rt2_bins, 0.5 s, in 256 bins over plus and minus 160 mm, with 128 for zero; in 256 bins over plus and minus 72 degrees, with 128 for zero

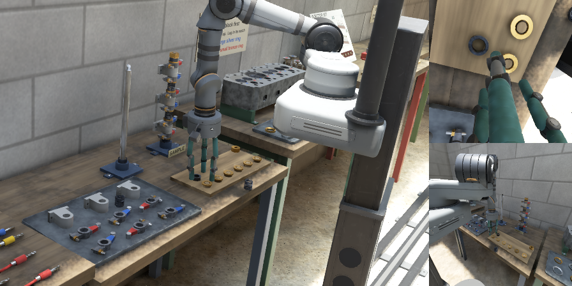R 398 -44 59, -6 -6 -100, -66 -75 8, 56. Base. Camera -172 1478 812, 31 -87 -37, -92 -38 12

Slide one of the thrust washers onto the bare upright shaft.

0 126 125 108 128 128 128 143 128 128 128
